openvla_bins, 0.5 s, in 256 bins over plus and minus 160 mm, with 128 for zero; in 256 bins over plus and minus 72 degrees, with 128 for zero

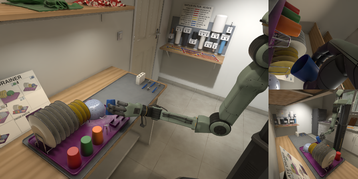R -124 98 944, -91 -27 31, -32 -1 -95, 50, tips 19 20 148, 31 91 150, 9 88 150, -14 51 68. Base. Camera 726, 9 -85 -52

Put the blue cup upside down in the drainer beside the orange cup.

110 164 89 174 126 116 79 128 128 128 128 128 128 128 128 128 128 128 128 128 128 128
